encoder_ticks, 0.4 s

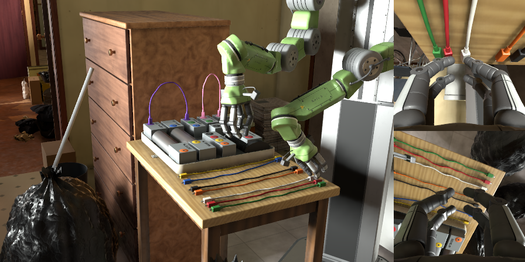R joints 5 -3 67 43 57 -135 57, 546 -206 210, 2 12 -99, 99 -17 0, 14, tips 18 -15 147, 18 15 146, -18 15 147, -18 -15 147. L joints -41 12 51 1 49 -124 143, 305 -27 39, -51 31 -81, -51 -86 -1, 15, tips 19 15 146, 18 -16 146, -18 -16 147, -18 16 147. Torso joints 810. Base. Camera 1674 410 636, -78 -54 -31, -56 83 0
2102,2012,2810,2539,2701,517,2697,14,18,-15,147,18,15,146,-18,15,147,-18,-15,147,1584,2189,2625,2060,2606,634,3670,15,19,15,146,18,-16,146,-18,-16,147,-18,16,147,810,0,0,2048

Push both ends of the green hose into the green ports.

2101,2011,2811,2539,2701,516,2698,14,19,-15,147,18,15,147,-18,15,147,-18,-15,147,1576,2178,2644,2060,2620,622,3686,16,19,17,146,18,-16,146,-18,-16,147,-18,16,146,810,0,0,2048
